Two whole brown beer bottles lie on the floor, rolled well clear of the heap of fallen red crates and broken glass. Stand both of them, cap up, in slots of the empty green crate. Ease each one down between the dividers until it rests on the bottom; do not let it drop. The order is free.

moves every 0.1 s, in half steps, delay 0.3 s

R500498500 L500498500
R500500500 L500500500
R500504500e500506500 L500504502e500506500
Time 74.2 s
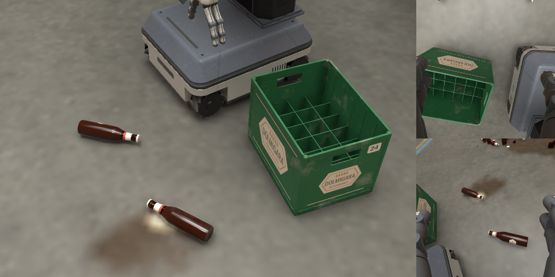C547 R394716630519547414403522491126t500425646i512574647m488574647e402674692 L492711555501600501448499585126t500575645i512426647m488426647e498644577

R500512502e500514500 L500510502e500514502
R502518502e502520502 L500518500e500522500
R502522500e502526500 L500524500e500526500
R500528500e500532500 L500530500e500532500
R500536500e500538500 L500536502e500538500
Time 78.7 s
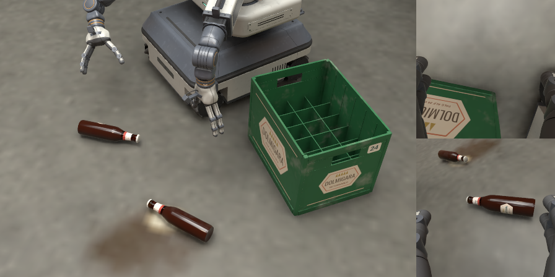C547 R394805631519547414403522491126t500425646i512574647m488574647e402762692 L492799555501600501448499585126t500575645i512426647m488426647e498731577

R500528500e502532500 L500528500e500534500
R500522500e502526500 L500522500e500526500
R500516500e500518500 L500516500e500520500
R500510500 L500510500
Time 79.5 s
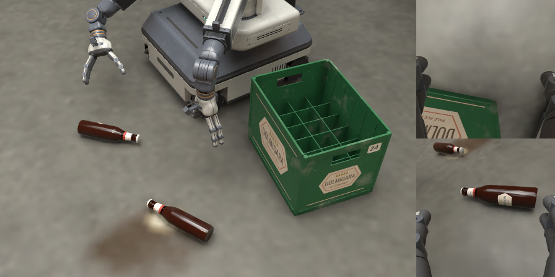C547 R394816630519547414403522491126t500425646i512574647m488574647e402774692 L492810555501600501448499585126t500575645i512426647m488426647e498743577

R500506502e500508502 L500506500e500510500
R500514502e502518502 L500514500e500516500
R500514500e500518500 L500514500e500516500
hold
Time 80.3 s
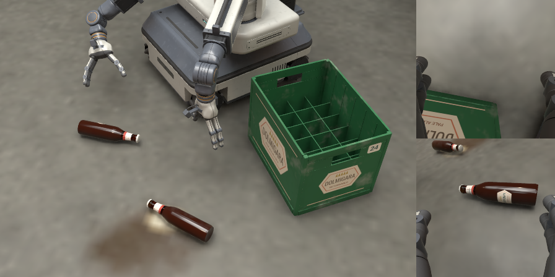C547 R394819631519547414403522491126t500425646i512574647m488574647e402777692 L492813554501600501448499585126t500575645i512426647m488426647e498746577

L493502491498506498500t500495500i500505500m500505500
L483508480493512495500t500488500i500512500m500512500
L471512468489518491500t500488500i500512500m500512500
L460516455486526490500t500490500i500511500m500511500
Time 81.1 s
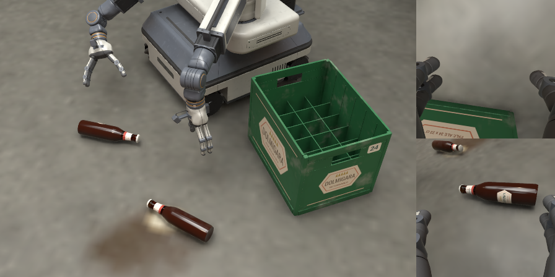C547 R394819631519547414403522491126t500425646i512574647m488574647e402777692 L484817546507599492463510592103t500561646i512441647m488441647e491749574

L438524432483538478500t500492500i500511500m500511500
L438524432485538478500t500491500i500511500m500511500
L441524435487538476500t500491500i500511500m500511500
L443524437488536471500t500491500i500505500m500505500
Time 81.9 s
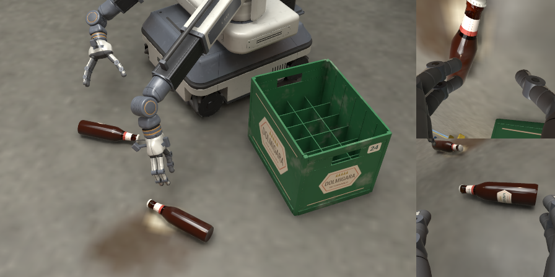C547 R394819631519547414403522491126t500425646i512574647m488574647e402777692 L459828515527589462526531591061t500543646i512465647m488465647e458764559

L492514489498514482500t500498500i500501500m500501500
L497510496498508488500t500492499i500503500m500503500
L500504498t500499501i500496501m500496501
hold
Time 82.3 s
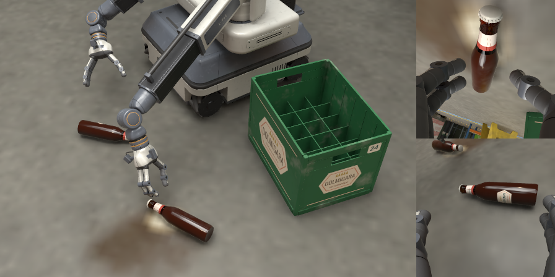C547 R394819631519547414403522491126t500425646i512574647m488574647e402777692 L453833508536581453548527584048t500536645i512471646m488471646e446774555

L500496500500502500500
Lt500501500
hold
hold
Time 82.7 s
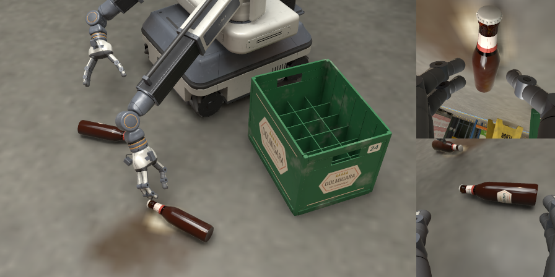C547 R394819631519547414403522491126t500425646i512574647m488574647e402777692 L453834508537579452551526582049t500534646i512468647m488468647e444776555

hold
hold
L502496500
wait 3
L500510498t500498500i500502500m500502500
L499528494498498500500t500494499i500504499m500504499
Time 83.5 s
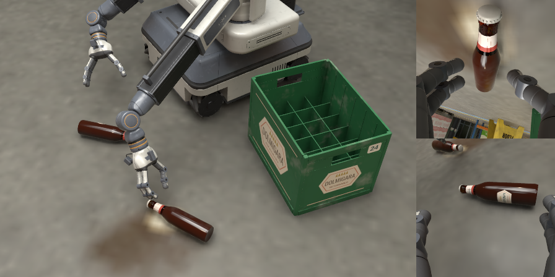C547 R394819631519547414403522491126t500425646i512574647m488574647e402777692 L454834508537579452552525582050t500534646i512467647m488467647e445776556

L499544490t500498500i500502500m500502500
L496554488t500495499i500504499m500504499
L498552486t500501500i500499500m500499500
L500544488500498500500i500499500m500499500
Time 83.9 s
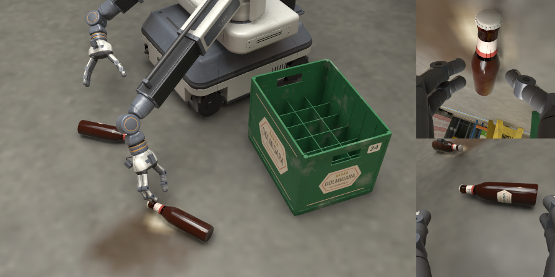C547 R394819631519547414403522491126t500425646i512574647m488574647e402777692 L453838507538579452551526582044t500531645i512470646m488470646e444779555

L501530490
L501520492
L499508496
hold
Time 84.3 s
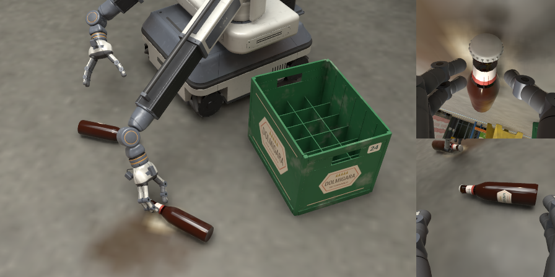C547 R394819631519547414403522491126t500425646i512574647m488574647e402777692 L453848504538579452550526582043t500530645i512470646m488470646e443789552

hold
hold
Lt500496500i500504500m500504500
L500496500
Lt500496500i500504500m500504500
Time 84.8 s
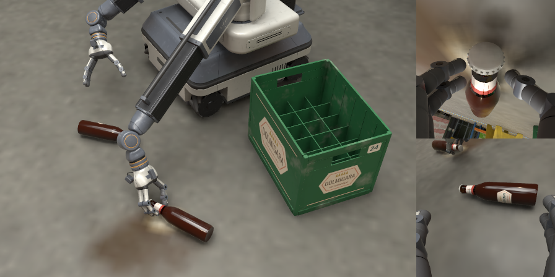C547 R394819631519547414403522491126t500425646i512574647m488574647e402777692 L453851503538579452550526583045t500531645i512470646m488470646e443792551

Lt500496500i500504500m500504500
Lt500496500i500504500m500499500
Lt500501500i500504500m500499500
Li500504500
Lt500496499i500502499m500503499
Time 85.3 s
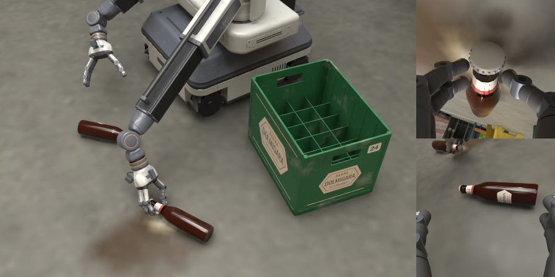C547 R394819631519547414403522491126t500425646i512574647m488574647e402777692 L453851503538579452550526583037t500527645i512474646m488473646e443791551

Lt500487497i500507498m500509498
Lt500486496i500508498m500510498
L500496500t500487496i500509497m500510498
Lt500485495i500512496m500512497
hold
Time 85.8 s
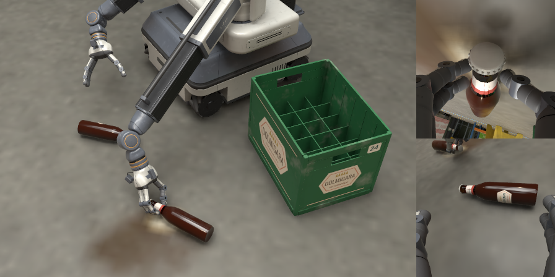C547 R394819631519547414403522491126t500425646i512574647m488574647e402777692 L453851503538579452550526583032t500525645i512477646m488473646e443791551

Li500512497
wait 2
L502484498
L504468497500496502500t500484495i500512496m500512497
L505450495500492502500t500482494i500513496m500513497
L507438493502492500500t500481493i500514495m500514496
L509428493502490500500t500479492i500516495m500515496
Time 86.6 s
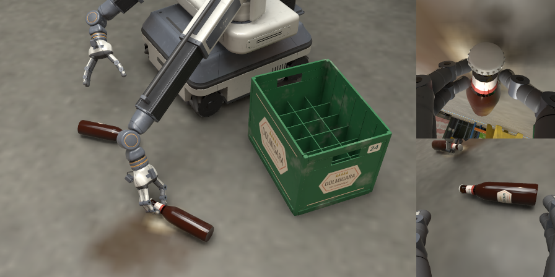C547 R394819631519547414403522491126t500425646i512574647m488574647e402777692 L453849503538579452550526583032t500525645i512478646m488474646e443791551

L509424495504488499500t500478491i500517494
L511422492504490499500t500477492i500518494m500514496
L513424490506490499500
L516426488508488497500i500519494
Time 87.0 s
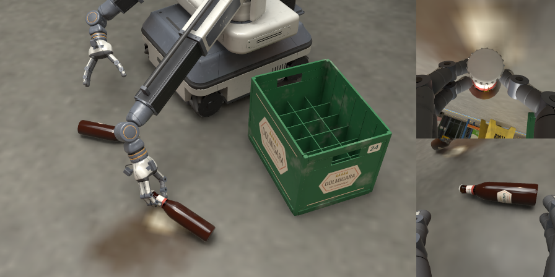C547 R394819631519547414403522491126t500425646i512574647m488574647e402777692 L455836502541580456543525587029t500524645i512478646m488477646e443780548

L518428485510488499500
L524432483513492506500
L532440480518494516500i500521492
L535454477521496521500
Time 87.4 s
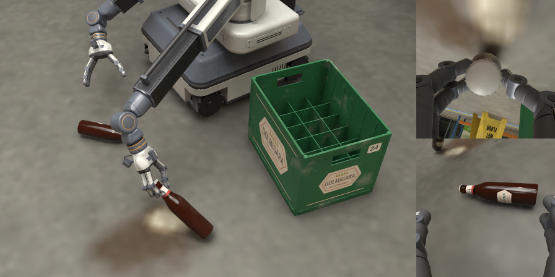C547 R394819631519547414403522491126t500425646i512574647m488574647e402777692 L458821500545582464536520591027t500522645i512477646m488479646e444766542

L535464477520498528500
L535468477518500530500
L537468479518500530500
L535462479516500526500
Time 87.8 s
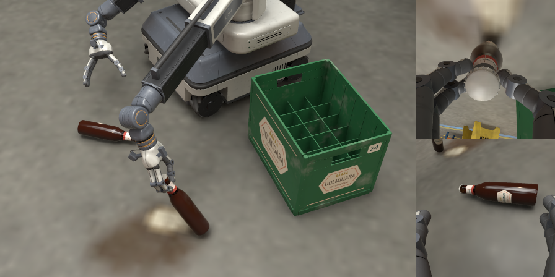C547 R394819631519547414403522491126t500425646i512574647m488574647e402777692 L464812496537590477531512594026t500522645i512477646m488480645e453752532

L534456479513500520500t500480491m500509497
L524458485508500515500
L515468492505500507500
L508480497502500502500
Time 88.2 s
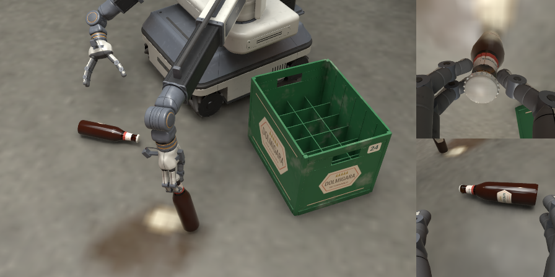C547 R394819631519547414403522491126t500425646i512574647m488574647e402777692 L472805491514599491529505596025t500521645i512477646m488481645e470743521

hold
hold
hold
hold
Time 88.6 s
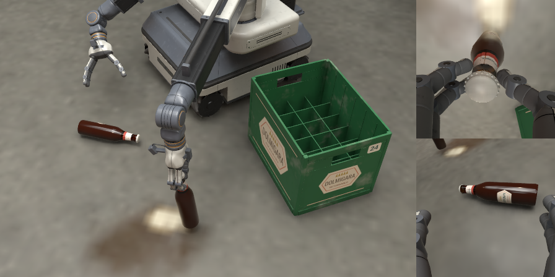C547 R394819631519547414403522491126t500425646i512574647m488574647e402777692 L475800489509599494529503596025t500521645i512477646m488481645e477737517

L500480500500500502500
L502464500501502504500
L506444503501504504500
L515430506501504506500
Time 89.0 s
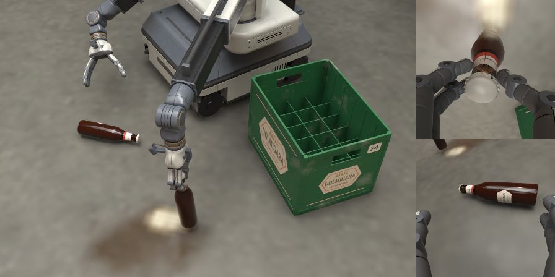C547 R394819630519547414403522491126t500425646i512574647m488574647e402777692 L475800489509599494529503596025t500521645i512477646m488481645e477737517

L527414508501504506500
L540400513501506506500
L553396519501506504500
L566396523503506504500
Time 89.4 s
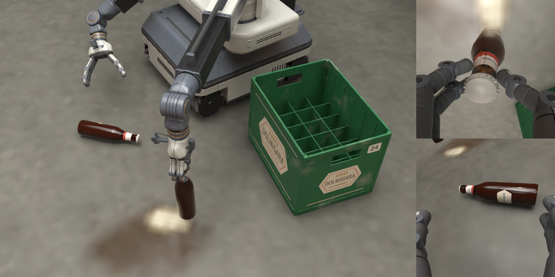C547 R394819631519547414403522491126t500425646i512574647m488574647e402777692 L476791490505600495531503595025t500521645i512477646m488481645e480729517

L572400525502506502500
L576404526500506502500i500522492m500507498
L578408528500506500500
L581410529500506498500
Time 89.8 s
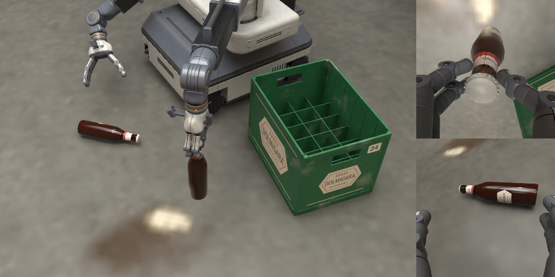C547 R394819631519547414403522491126t500425646i512574647m488574647e402777692 L489767494501600496535504594025t500521645i512477646m488481645e491712521

L583412529500506498500
L587414531499506496500
L587418531497506496500
L589420530497506494500
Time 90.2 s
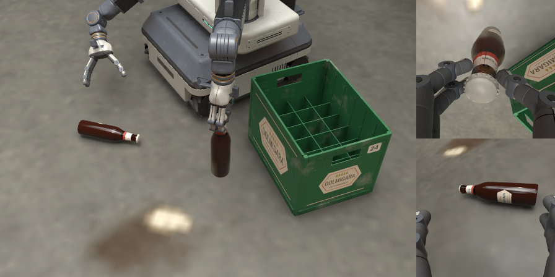C547 R394819631519547414403522491126t500425646i512574647m488574647e402777692 L506749500501600495539504592025t500521645i512477647m488481645e506696527

L591422532495506495500
L593424534495504493500
L595430533495504491500
L598438535495506491500
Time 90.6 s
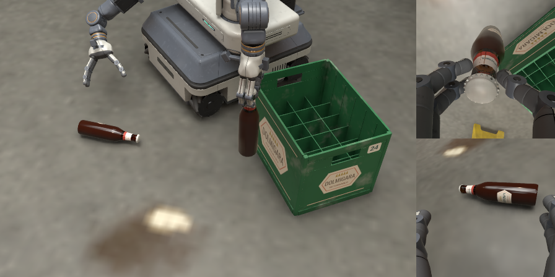C547 R394819631519547414403522491126t500425646i512574647m488574647e402777692 L526732507503600493544505590025t500521645i512477647m488481645e521682533

L600452541497506492500
L603468545499506492500
L599492545503506492500
L593518546507506493500
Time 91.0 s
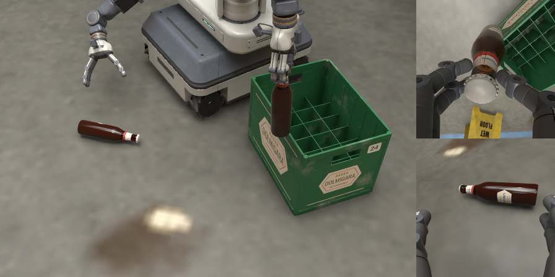C547 R394819631519547414403522491126t500425646i512574647m488574647e402777692 L544720513508599489547506588025t500521645i512477647m488481645e536671542

L587546547512506498500
L579568546512506502500
L564584544511506505500
L550592540509504507500
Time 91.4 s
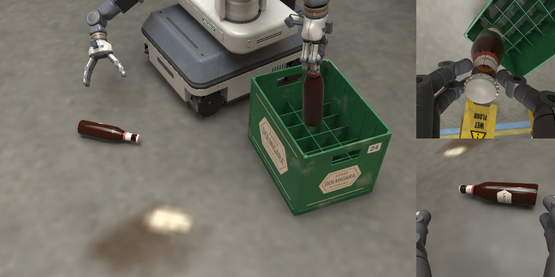C547 R394819631519547414403522491126t500425646i512574647m488574647e402777692 L566719523512599491552502586025t500521645i512477647m488481645e552670550

L537596531501504508500
L526596525491504505500
L517588518482504500500
L510574513477504497500
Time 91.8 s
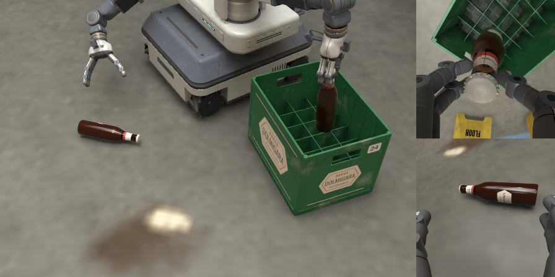C547 R394819631519547414403522491126t500425646i512574647m488574647e402777692 L581741533507600499555497583025t500521645i512477647m488481645e566686555

L503556508475504495500
L501540506477502495500
L501522504483500496500
L500510502488500498500t500481492i500523491m500507498
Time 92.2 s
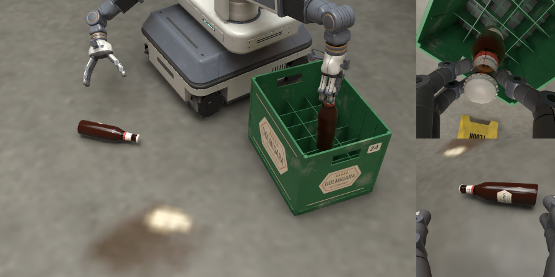C547 R394819631519547414403522491126t500425646i512574647m488574647e402777692 L584760536506599485558509581025t500521645i512477647m488481645e569704565

hold
L498496502498500498500
hold
hold
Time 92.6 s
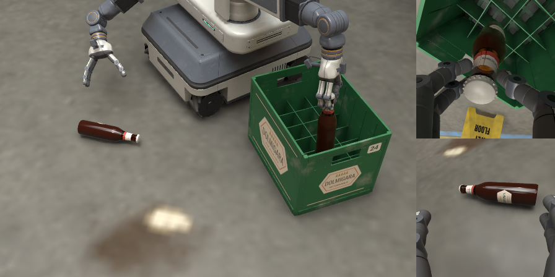C547 R394819631519547414403522491126t500425646i512574647m488574647e402777692 L585766537508596473559517579025t500521645i512477647m488481646e567711574

L498494500498500500500
L496496503
L495500505498500500500
L493500505
